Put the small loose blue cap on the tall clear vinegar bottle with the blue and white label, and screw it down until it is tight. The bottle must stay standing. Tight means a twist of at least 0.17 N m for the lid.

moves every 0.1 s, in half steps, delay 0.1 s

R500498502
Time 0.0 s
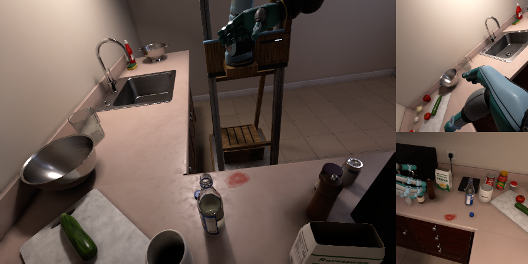C538 R521534400434536434430503572096t515488623i521606624m504606625r487607622l472604602e549463487

Rm500498500
Ri498500500m500481499r500489501l500498501
Ri496500500m500456485r500458494l502476507
Ri495500500m502446462r502437467l506446496
Rm502461457r503451448l507440468
Ri498500500m502484471l505464455
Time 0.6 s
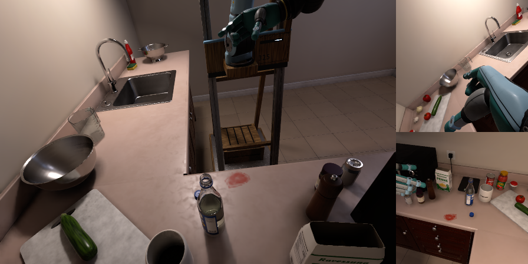C538 R521534400434536434431503572075t515488623i517605624m505552598r489548601l476560605e549463487

Rl501490466
Rm500499494l500501485
Ri500499500m500500495r500501495
R493510491506496497500t500503501i500496501l500501497
R481528473515488496500t500507501i500494501
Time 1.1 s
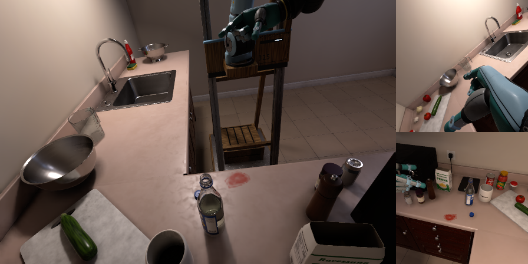C538 R521534400434536434430503572071t515488623i515604624m506544575r490540568l479539561e549463487

R468552448527478492500t500510501i500492501
R454572428537468490500t500511500i500490500
R444586418543460489500t500509499i500490497
R440592412545456491500t500509494i500490491
R438594413545454493500t500508491
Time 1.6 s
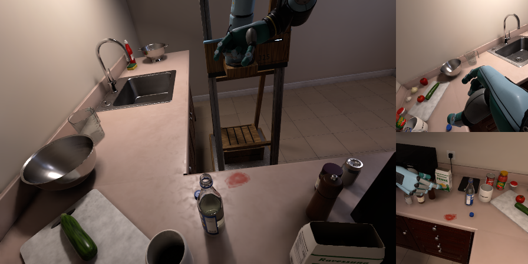C538 R513548387450556434417493556048t515503624i516588623m506544574r490540566l478539559e549464480

R436594413545454493500t500504493i500496492
R434596415544454495500t500503494i500496493
R432598418542452497500t500504495i500498498
R435600419542450497500t500509497i500494500m500500499r500500499l501500499
R433602423542450499500t500501497i500500498m501500500r499500500l501500500
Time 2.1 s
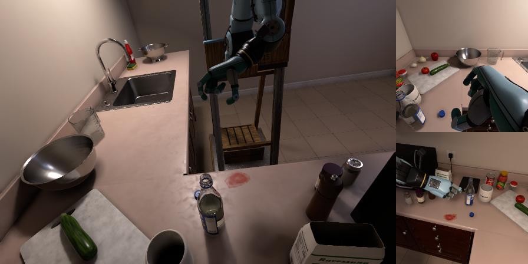C538 R500571368474578443404483520035t516512612i516581613m506544574r490540566l478539559e545470464

R434602427540450500500t500502500i500498499m501500500r500500499
R436604431540450500500t500507499i501493498m500500498r500501498l500500498
R439606435538450500500t500499498i500501499m499500500r500500501l500500501
R444610438539450502500r500500501l500500501
R449614445541450502500
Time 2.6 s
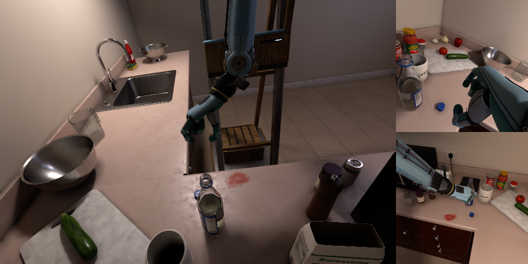C538 R485597352493594467405484475030t516516610i516578610m506544574r490540566l479539559e534484440

R456616452541452502500
R466610463538454500500
R476600473533460501500
R485582482526468500500
R493562491520476501500
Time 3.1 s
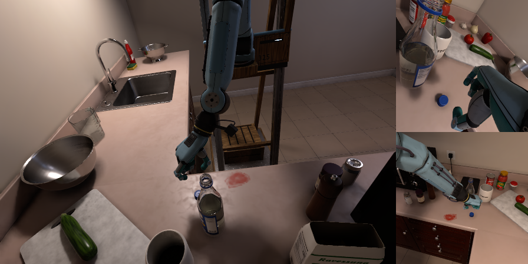C538 R478619345499600492417495445033t516514609i516580610m506544574r490540566l479539560e524497428

R497538496514484500500
R500518500
hold
hold
hold
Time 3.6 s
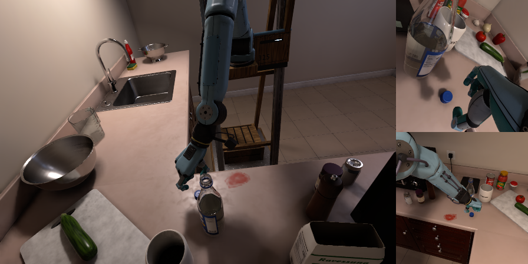C538 R477626344500600500422500437033t516514609i516580610m506544574r490540566l479539560e517503424

hold
hold
R502494502
R503494504
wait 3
R502512498t500502498i500498497
R503530491t500503498i500498499
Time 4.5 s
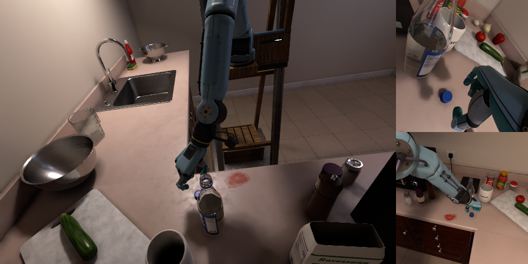C538 R477626345500600500422500437033t516514609i516580610m506544574r490540566l479539560e518503425

R504552489t500503500i500498500r500500499l500500499
R504562489t500501499i500499499r500500501l501500500
R503560493t500499500i500501500r500500501
R502552498t500502500i500499500m500500499r500500499l500500499e520540471
R500536500t500500499i500500499m500500501r500500499l499500500
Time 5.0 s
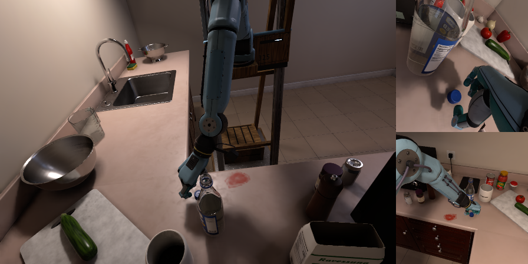C538 R478636342500600500422500437029t516516607i516578608m506544574r490540566l479539559e519511419

R502526502t501503499i501496499m500500501l500500501
Rr500500501l500500501
Rt501505500i501495500
R500498502i500495500
Ri500495500
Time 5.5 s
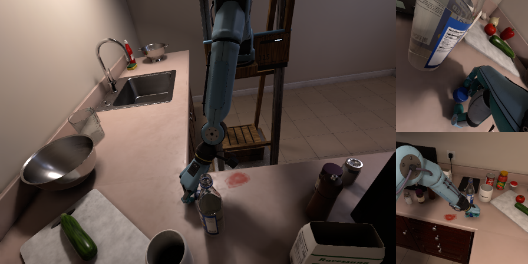C538 R478642342500600500422500437024t517520607i517574608m506544575r490540566l478539560e521515416

Rt500502500i500495500
Ri501495500
Rt500503500i501495500
Rt500500499i500499499
Rt500502499i500498499m500500499r500500499l501500499
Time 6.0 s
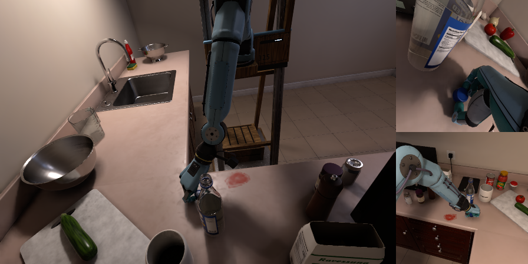C538 R478642342500600500422500437017t517523607i518567608m506544575r490540566l478539560e521515416

R502494502500498500500t500505498i500495498m500500497r500500497l501500497
R500472502500486500500t501507498i501494497
R501446504500472500500m500500497r500500497l501500497
R499414504500456500500t500507498i501492497m500500497r500500497
R501392504500444500500m500500497r500500497l501500498
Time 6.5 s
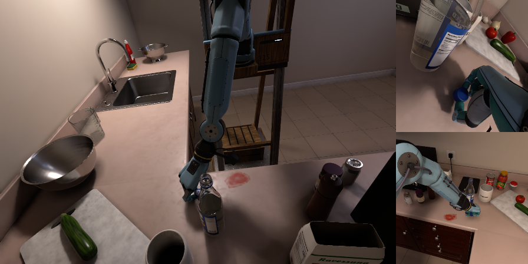C538 R478639342500600500427500432015t517525606i517566607m506544571r490540563l479539557e521512417

R499378506500438500500t500506498m500500497r500500497l500500498
R501372504500436500500m501500497r500500497l500500498
R500372502500436498500
R504372497500434498500m500500497r500501498l500501498
R503370495500434498500
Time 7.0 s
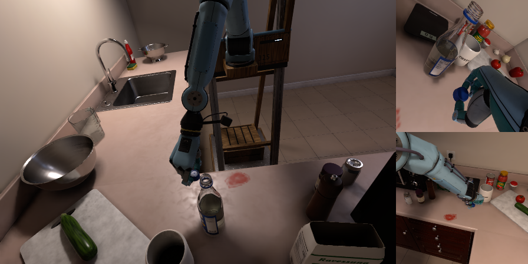C538 R478614342500600500464500407014t517526607i517566608m507544567r490540559l479539554e518496430

R506368489500436500500
R511368480500436500500m500501498r499501499l500501499
R515368469500436500500
R519372456500436498500
R529380441500434498500r500501499l500501499
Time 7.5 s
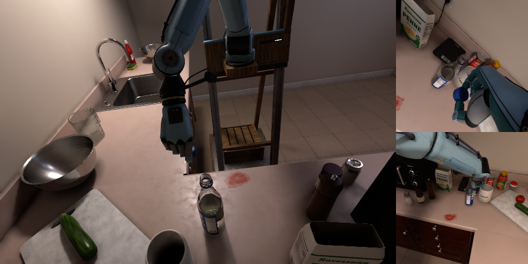C538 R479586339499600500513500401015t517526607i517567608m506545563r490541557l478541552e516489438

R538414417500436498500
R545454402500438500500
R544510410500444500500
R534550432500454500500
R520566462500466498500
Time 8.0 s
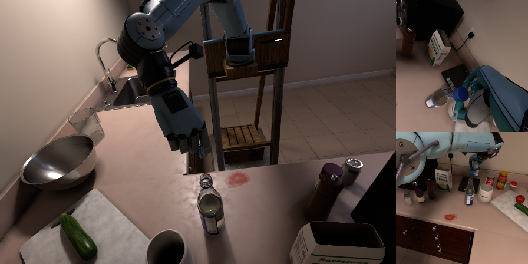C538 R487570321499600500557501418015t517526607i517567608m506545563r490542556l478542551e510504426

R511558482500478498500
R505536495500488498500
hold
hold
hold
